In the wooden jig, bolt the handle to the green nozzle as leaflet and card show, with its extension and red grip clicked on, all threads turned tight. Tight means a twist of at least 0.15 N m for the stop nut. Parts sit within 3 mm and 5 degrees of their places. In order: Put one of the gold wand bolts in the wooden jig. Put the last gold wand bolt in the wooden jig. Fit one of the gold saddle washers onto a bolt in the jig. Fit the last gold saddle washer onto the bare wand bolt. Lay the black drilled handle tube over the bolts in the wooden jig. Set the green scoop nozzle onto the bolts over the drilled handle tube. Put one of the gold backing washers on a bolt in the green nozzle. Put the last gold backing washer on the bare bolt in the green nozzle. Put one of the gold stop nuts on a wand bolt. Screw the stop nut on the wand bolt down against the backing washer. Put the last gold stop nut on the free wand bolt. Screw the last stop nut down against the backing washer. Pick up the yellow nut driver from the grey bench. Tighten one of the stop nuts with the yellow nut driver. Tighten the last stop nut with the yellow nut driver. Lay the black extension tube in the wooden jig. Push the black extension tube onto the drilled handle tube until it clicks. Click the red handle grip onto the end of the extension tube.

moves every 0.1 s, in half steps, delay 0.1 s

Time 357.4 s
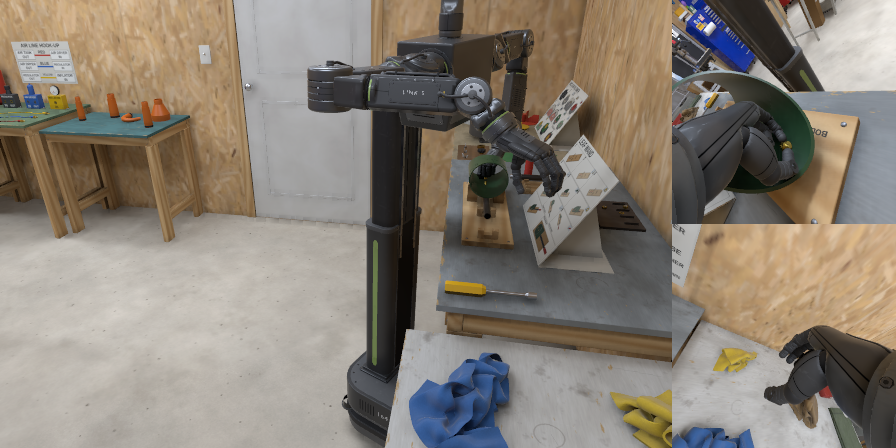C526 R585585462516598487577479439045t512511605i518567605m503568605r489568602l477570592e491546511 L629664682499600503576499565006t514475591i515451591m505463556r492465550l482466545e655549712

Lt499507501i498491500m500500502r500500502l500500501
Lt499506500i498491500m500501504
Lt499505500i498491501m500501504l500500501
Lm500500503r500500502l501502503
Lt500499500i500497501m500500503r500501504l501502504
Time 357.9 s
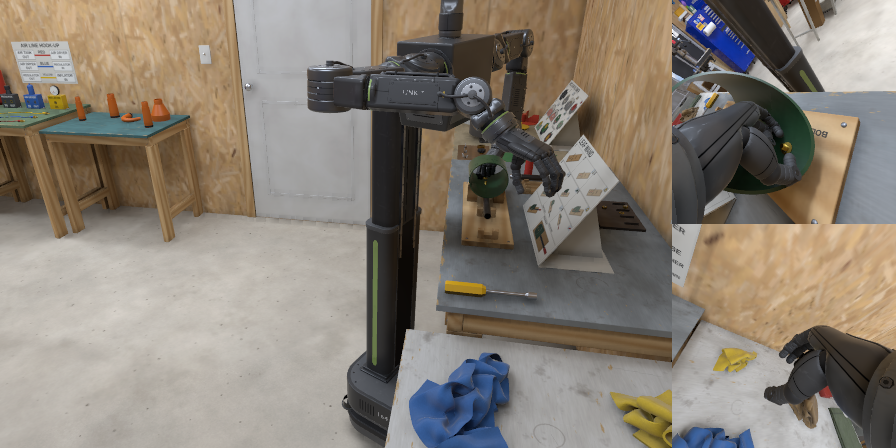C526 R585585462516598487577479439045t512511605i518567605m503568605r489568602l477570592e491546511 L629664682499600503576499565016t514482590i514442591m505464560r492465552l482466546e655549712

Lt500498500i500502500m500500501r500501503l500501503
Lt500497500i500503500m500500498r500500499l500500499
hold
Li500503500m500500497
Lt500498500m500500497r500500498l500499498
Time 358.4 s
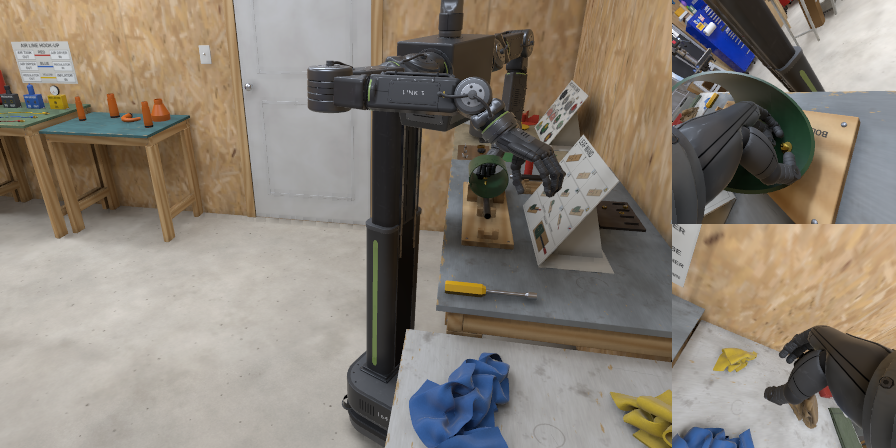C526 R585585462516598487577479439045t512511605i518567605m503568605r489568602l477570592e491546511 L629664682499600503576499565014t514479590i514443591m505463560r492466553l482467548e655549712

hold
Lr499499498
L498492501i500499501
L498468501m500500501r499500500
L507442501r500500501l500500501
L530420503503502496500t500501500i500499500m500500502r500500502
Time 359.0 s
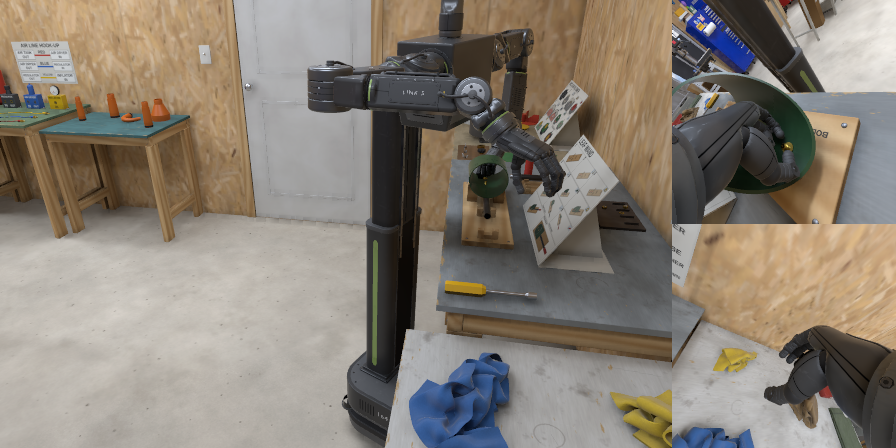C526 R585585462516598487577479439045t512511605i518567605m503568605r489568602l477570592e491546511 L629662682499600503576499565011t514478590i515444591m505463557r491465551l482466546e654547712

L560414504505502497500t500502500i499498500m500500504
L597430508509502496500i499498500m500500504r500500502l500500501
L627452509509500496500l500500501
L648470512510496493500i500499500r500500502l500500501
L657478512508490494500l500500501
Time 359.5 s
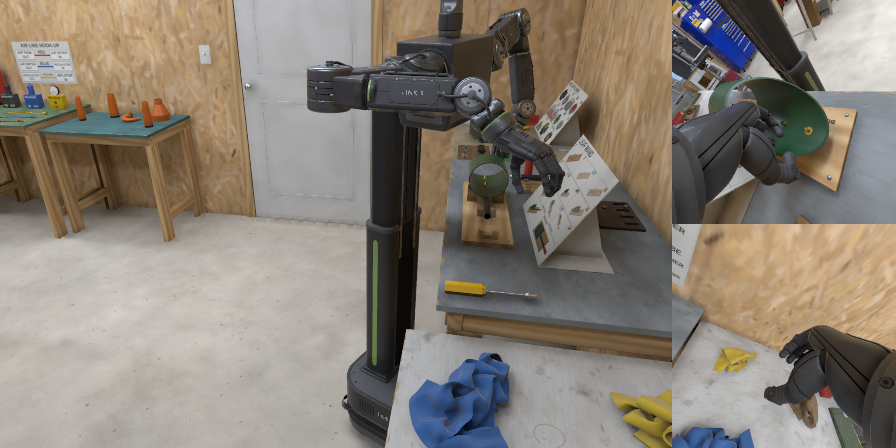C526 R585585462516598487577479439045t512511605i518567605m503568605r489568602l477570592e491546511 L644647683502600507577494564014t514479590i514442591m505464562r491465553l481466548e650533712

L659484511508484494500
L657488507505478493500l501500501
L656492508503472492500r500501501
L656494506502466490500
L657496501500462491500l500501501
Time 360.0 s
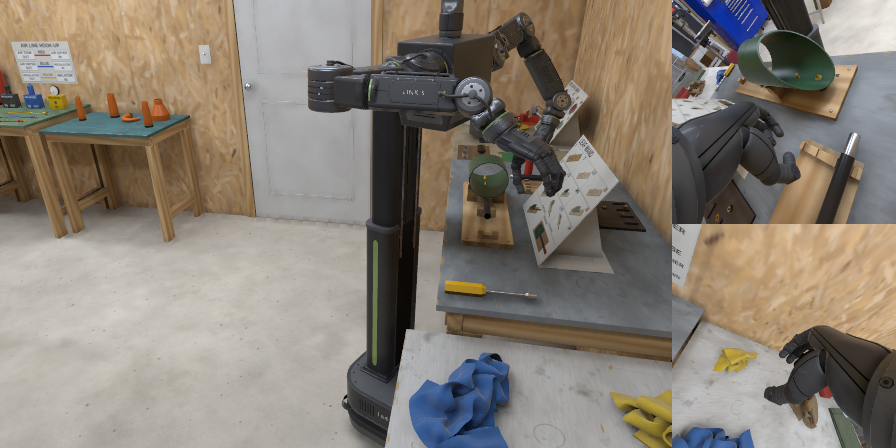C526 R585585462516598487577479439045t512511605i518567605m503568605r489568602l477570592e491546511 L677644685504599512568488572014t514479590i514441591m505463562r491466555l482466549e653539711

L656500490498456492500
L650510469496452493500
L638520445496446491500
L619530415496440491500
L596538392493434490500
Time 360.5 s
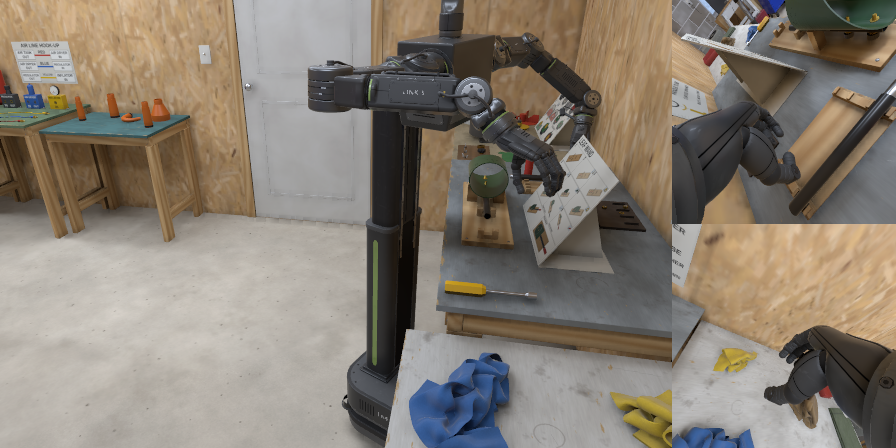C526 R585585462516598487577479439045t512511605i518567605m503568605r489568602l477570592e491546511 L710645681504599513541487590014t514479590i514441591m505463562r491466555l482467550e662556706

L570542374491430491500
L547546368489426492500
L531546369488424495500
L521544371488424495500
L518542378488424495500
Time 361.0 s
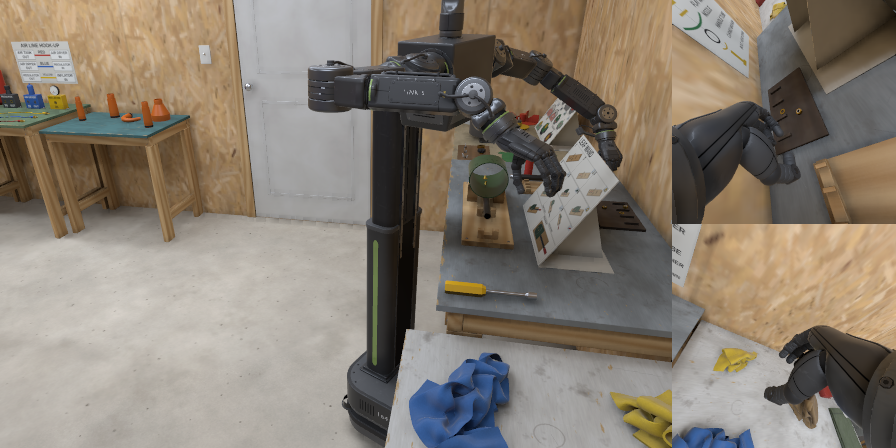C526 R585585462516598487577479439045t512511605i518567605m503568605r489568602l477570592e491546511 L725655656503599510491491599014t514479590i514441591m505463562r491466555l482467550e667568698

L514540384487426495500
L511538396487430497500
L508536407488436499500
L507540423488450499500
L505550442490464498500
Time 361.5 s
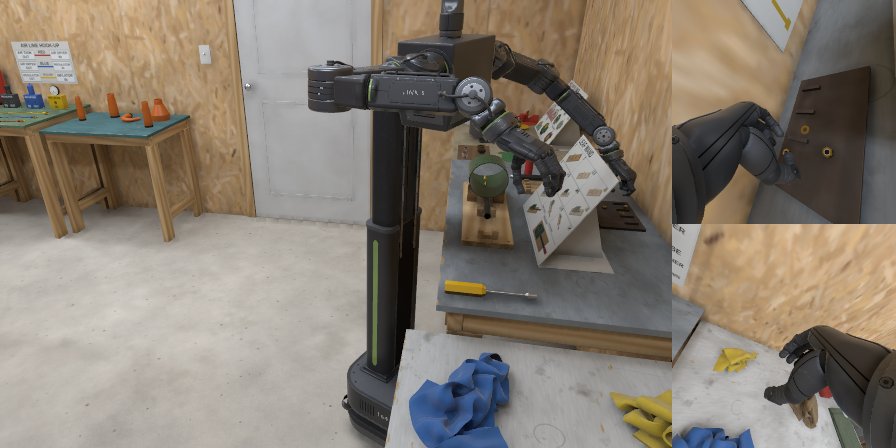C526 R585585462516598487577479439045t512511605i518567605m503568605r489568602l477570592e491546511 L729664633500600504441497581014t514479590i514441591m505463562r491466555l482467550e671574689

L501548466495478498500
L499532485497488499500
hold
hold
hold
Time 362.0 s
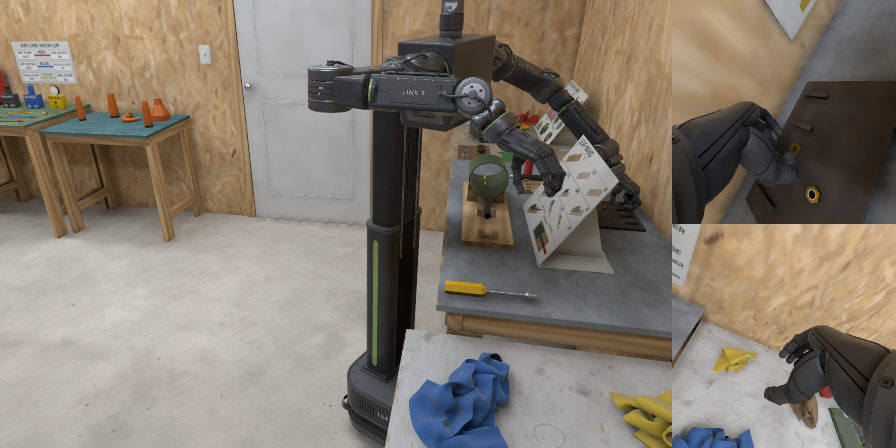C526 R585585462516598487577479439045t512511605i518567605m503568605r489568602l477570592e491546511 L729672625500600500428500569014t514479590i514441591m505463562r491466555l482467550e672581683

hold
L498500501
L497504499
L497508499
L497512499
L498512501
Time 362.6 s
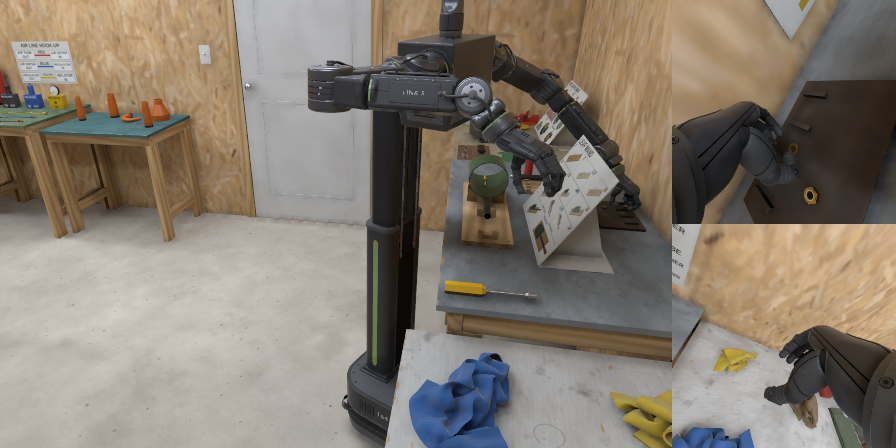C526 R585585462516598487577479439045t512511605i518567605m503568605r489568602l477570592e491546511 L729672625500600500428500570014t514479590i514441591m505463562r491466555l482467550e672581682

L498512501
L498512501
L498512501
L499512503
L498512501
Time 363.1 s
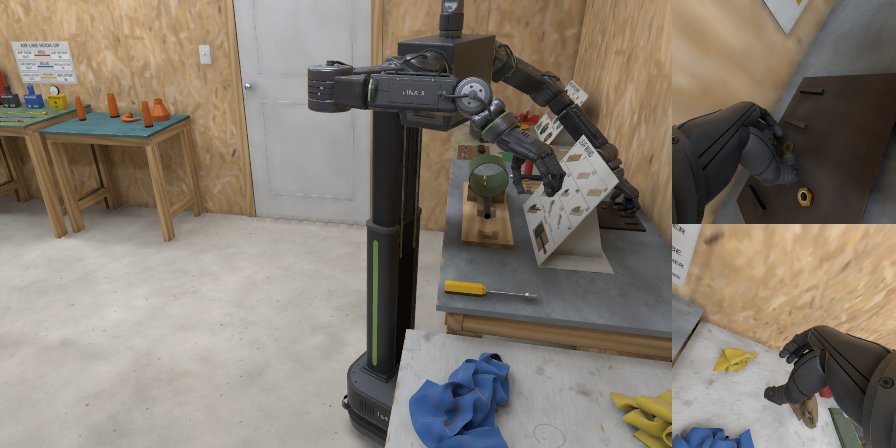C526 R585585462516598487577479439045t512511605i518567605m503568605r489568602l477570592e491546511 L729675625500600500428500569014t514479590i514441591m505463562r491466555l482467550e672583681

L498508501
L498498501
hold
Lt500501501i500499501
hold
